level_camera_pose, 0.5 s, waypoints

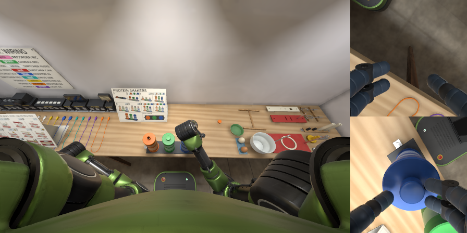R 84 689 258, 2 100 -3, -47 -1 -88, 36, tips 0 -26 144, 12 27 146, -12 26 146. L -519 755 90, 0 100 0, -88 0 -48, 43, tips 0 31 145, 12 -30 147, -12 -30 146. Base. Camera 924, 0 86 51, 100 0 0
R521672315502600497453499412036t500500500i500500500m500500500 L370689273500600500412500452043t500500500i500500500m500500500 B500500500

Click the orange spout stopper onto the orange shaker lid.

R542671330501600498450499413045t500494501i500503500m500504501 Lt500500499
